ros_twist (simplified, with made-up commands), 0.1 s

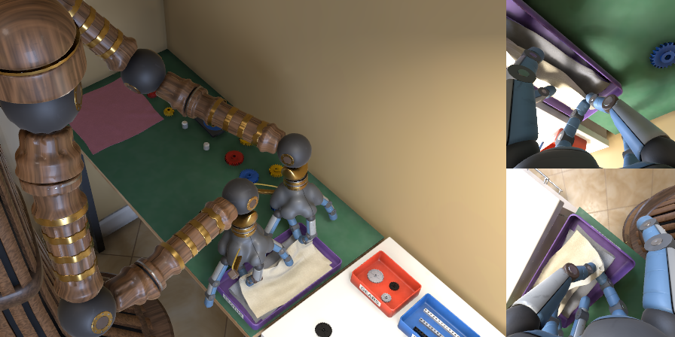R 444 -290 837, 2 -19 -98, -13 97 -19, 0, tips 0 2 176, 115 0 177, 1 21 176, -116 0 177. L 616 -213 842, 3 -18 -98, -17 97 -18, 0, tips 0 1 178, 116 0 177, -1 -16 176, -116 0 177. Base. Camera 47 -1104 2297, 29 59 -75, 91 -41 3

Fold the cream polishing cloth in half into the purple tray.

right_twist: {linear: {x: -0.006, y: 0.015, z: -0.017}, angular: {x: 0.00, y: 0.00, z: 0.00}}
right_gripper: {position: 0.000}
right_thumb: {thumb_x: 0.000, thumb_y: 0.000, thumb_z: 0.000}
right_index: {index_x: 0.000, index_y: 0.000, index_z: 0.000}
right_middle: {middle_x: 0.000, middle_y: 0.000, middle_z: 0.000}
right_ring: {ring_x: 0.000, ring_y: 0.000, ring_z: 0.000}
left_twist: {linear: {x: -0.005, y: 0.015, z: -0.019}, angular: {x: 0.00, y: 0.00, z: 0.00}}
left_gripper: {position: 0.000}
left_thumb: {thumb_x: 0.000, thumb_y: 0.000, thumb_z: 0.000}
left_index: {index_x: 0.000, index_y: 0.000, index_z: 0.000}
left_middle: {middle_x: 0.000, middle_y: 0.000, middle_z: 0.000}
left_ring: {ring_x: 0.000, ring_y: 0.000, ring_z: 0.000}
cmd_vel: {linear: {x: 0.000, y: 0.000}, angular: {z: 0.00}}
